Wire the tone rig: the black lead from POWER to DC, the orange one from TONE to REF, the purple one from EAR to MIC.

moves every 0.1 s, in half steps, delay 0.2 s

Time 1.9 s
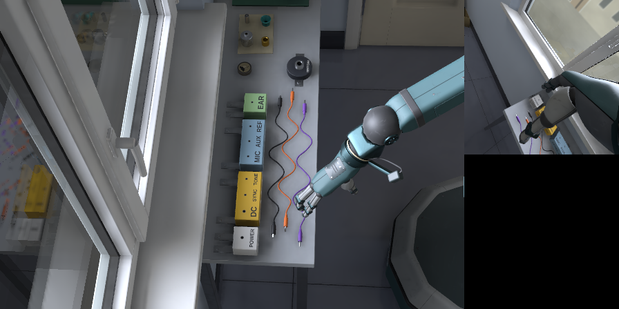C561 R526875431500600499407500462096t515488623i521606624m504606625e631806479

hold
Rm500498500
Ri498500500m500481499
Ri496500500m500456485
Ri495500500m501444462
Ri496500500m502457456
Rm502480467
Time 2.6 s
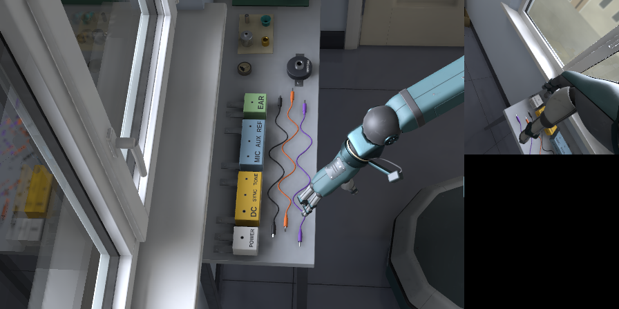C561 R526875431500600499407500462081t515488623i518606624m504564611e631806479

hold
Rm501498493
Rm500500495
R496512505
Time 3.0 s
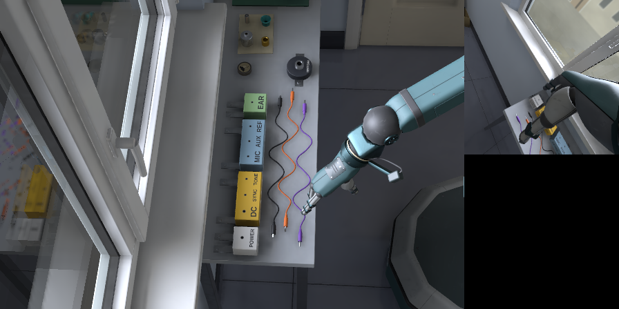C561 R526875431500600499407500462071t515488623i516605624m506543578e631806479

R490532513501504498500
R483552519502506495500
R479564523502506495500
R474576528502506495500
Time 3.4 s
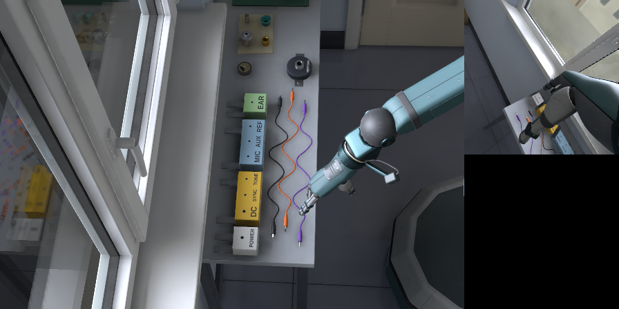C561 R524882433502600500407502464072t515488623i516605624m506544574e628806478

R471588535503508493500
R469592536503508493500
R470592537503508493500
R474582534502508495500
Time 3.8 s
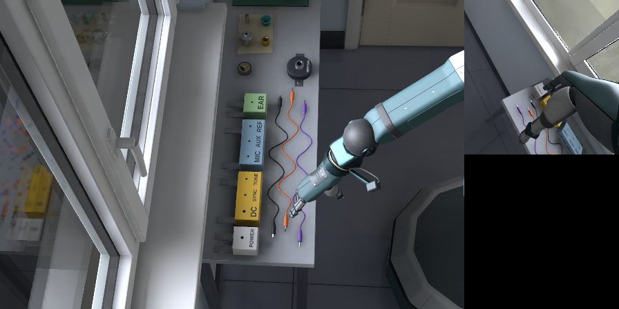C561 R518900439508600502405508470072t515488623i516605624m506544574e617809476

R476570529502506495500
R481556524502504496500
R485544519502504496500
R492526514
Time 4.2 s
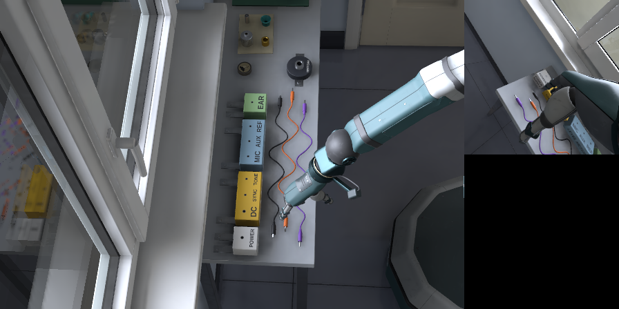C561 R513916445513599503404513474072t515488623i516605624m506544574e606813474

R498510505
R499502502
hold
hold
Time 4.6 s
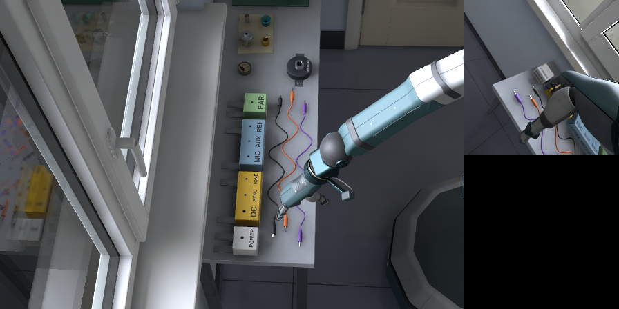C561 R512919447514599504404514475072t515488623i516605624m506544574e603815474

hold
R503512499
R503528499
R502540501
